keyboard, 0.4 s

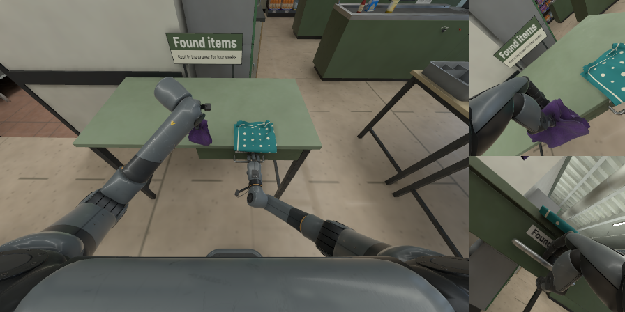R 86 712 471, 1 57 82, 1 -82 57, 39, tips 17 19 123, 26 75 125, 6 75 125, -15 75 121. L -148 437 480, 0 100 1, 1 1 -100, 7, tips 16 -27 125, 24 -50 125, 6 -51 126, -13 -47 120. Base. Head 0 54. Camera 1454, 0 81 58, 100 0 0

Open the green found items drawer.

R> f1 w2 L> x7
